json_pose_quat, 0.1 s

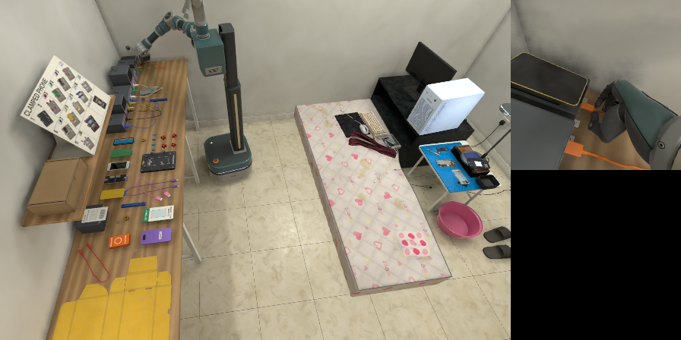R 526 -591 26, 26 -7 -96, -21 -98 1, 2, tips 18 35 106, 18 60 108, 6 44 74, -10 41 63, -21 39 59. Base. Camera 191 1652 1305, -16 -58 -80, -96 27 -1
{"arm": {"position": [0.526, -0.591, 0.026], "rotation": [0.019, 0.985, -0.104, 0.136], "gripper": 0.002, "thumb": [0.018, 0.035, 0.106], "index": [0.018, 0.060, 0.108], "middle": [0.006, 0.044, 0.074], "ring": [-0.010, 0.041, 0.063], "little": [-0.021, 0.039, 0.059]}, "base": [0.000, 0.000, 0.000]}

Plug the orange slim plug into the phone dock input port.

{"arm": {"position": [0.526, -0.592, 0.026], "rotation": [0.020, 0.985, -0.105, 0.135], "gripper": 0.003, "thumb": [0.018, 0.034, 0.106], "index": [0.018, 0.059, 0.108], "ring": [-0.010, 0.041, 0.066]}, "base": [0.000, 0.000, -0.001]}
